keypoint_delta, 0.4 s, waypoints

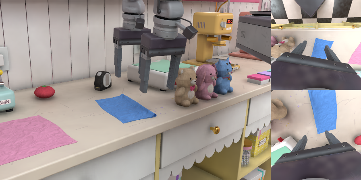R -15 219 971, -5 100 8, -88 0 -47, 76. L 64 219 798, -8 98 16, -89 0 -47, 76. Camera 313, 0 28 96, 100 -2 0

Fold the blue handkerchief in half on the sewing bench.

R522465487506500499498501495 L513465477497501496505501501
